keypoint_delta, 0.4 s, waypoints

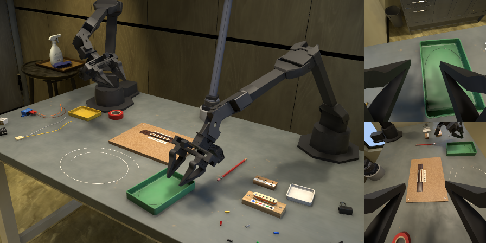R -221 400 1200, 69 63 -36, -52 8 -85, 66. L -1 536 805, -51 72 -47, -65 3 76, 49. Camera 607, 1 41 91, 100 -3 0

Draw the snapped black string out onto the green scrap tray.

R500500500500500500500500500 L531443517483493506507493482
